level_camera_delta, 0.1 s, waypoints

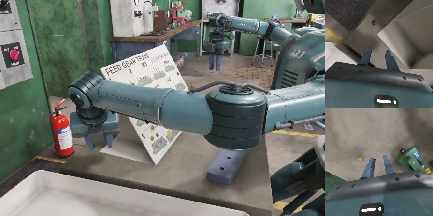R 235 287 1144, -1 100 0, 64 0 -77, 26. L -175 352 587, -8 89 45, 98 -1 20, 38. Base. Camera 1274, -1 39 92, 100 2 0

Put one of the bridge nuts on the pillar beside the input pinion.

R500499500500499500500 L460510560499501501500 B500500500
